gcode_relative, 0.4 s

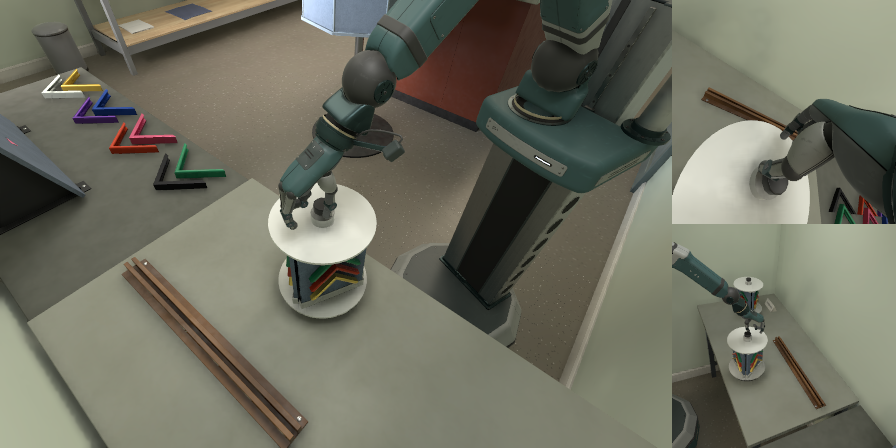R 662 15 266, -1 0 -100, 100 0 -1, 30, tips 22 14 125, 15 75 125, 6 44 74. Base. Camera 837 380 706, -36 -56 -75, -86 51 3

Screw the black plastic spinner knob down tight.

G91 G1 X0.2 Y-27.0 Z0.6 A-0.1 B0.1 C-2.8 S17.6
M100 (thumb) -4.1 3.1 -0.7
M100 (base) 0.2 0.0 -0.1
